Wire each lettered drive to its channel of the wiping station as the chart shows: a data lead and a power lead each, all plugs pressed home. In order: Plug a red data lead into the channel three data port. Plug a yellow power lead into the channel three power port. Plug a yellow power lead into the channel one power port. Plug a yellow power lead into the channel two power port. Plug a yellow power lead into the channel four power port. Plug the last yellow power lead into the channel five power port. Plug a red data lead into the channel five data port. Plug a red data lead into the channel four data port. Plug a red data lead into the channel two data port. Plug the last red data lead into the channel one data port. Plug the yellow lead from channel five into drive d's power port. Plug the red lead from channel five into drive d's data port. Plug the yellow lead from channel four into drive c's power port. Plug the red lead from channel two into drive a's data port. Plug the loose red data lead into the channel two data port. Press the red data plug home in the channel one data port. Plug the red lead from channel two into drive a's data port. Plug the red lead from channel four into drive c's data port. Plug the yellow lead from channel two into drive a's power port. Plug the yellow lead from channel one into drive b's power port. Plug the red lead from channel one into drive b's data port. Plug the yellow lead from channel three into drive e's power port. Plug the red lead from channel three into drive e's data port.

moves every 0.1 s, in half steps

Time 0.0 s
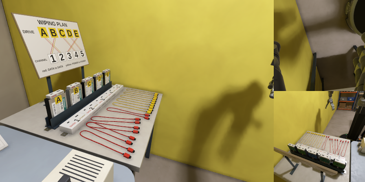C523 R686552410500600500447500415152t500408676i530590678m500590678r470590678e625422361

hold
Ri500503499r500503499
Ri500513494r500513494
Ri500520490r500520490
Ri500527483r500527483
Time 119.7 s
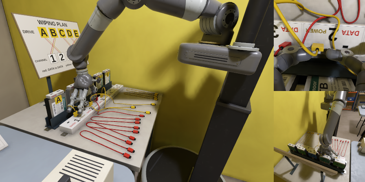C523 R437597427515599501471505404024t500475657i530624657m500522660r470629653e495462400

Rr500498501
R500498500t500497501m500503501r500497502
R500488500r500498501
R500476500t500496501m500503500r500499501
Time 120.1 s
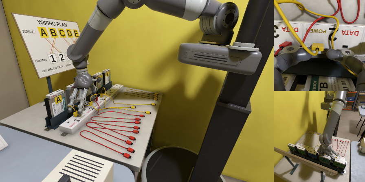C523 R437597427515599501471505404026t500474658i530624657m500524660r470625655e495461400

R502458499r500499501
R509446501t500497500r500499501e511450500
R523438504t500498500r500500501
R539442511498500501500t500499500r500503498
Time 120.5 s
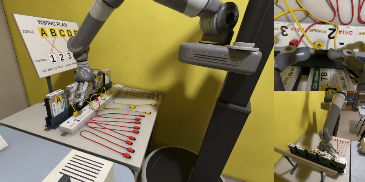C523 R440585427515599501472506404031t500471658i530624657m500526660r470620660e497450399

R563468529497498503500t500501500
R583494549r500508493
R596506559495498504500r500509492
R599512560494496507500r500503497e514450552
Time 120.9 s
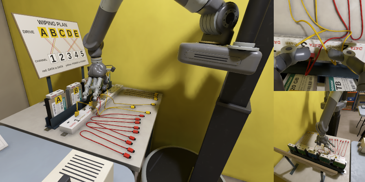C523 R457582437513599501473504404031t500472658i530624657m500526660r470626656e501438401

R598516558r500500501e512458560
R598514558497496503500
R596514559497496503500
R596514559497496503500r500499501
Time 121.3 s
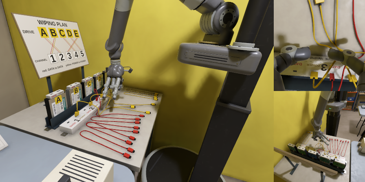C523 R479586450509600499476501403031t500472658i530624657m500526660r470625656e504430416

R596514559498498505500
R596514559500498504500e525480608
R595514557499496503500e532484614
R592514554497496503500e534492605
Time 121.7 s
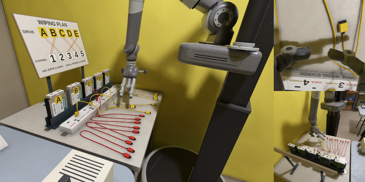C523 R497589461506600498478499402031t500472658i530624657m500526660r470625657e510425439

R590514555498498505500e538498599
R589512553497496503500e546500602
R584512551497496503500e553502602
R577512549497498503500e559504597
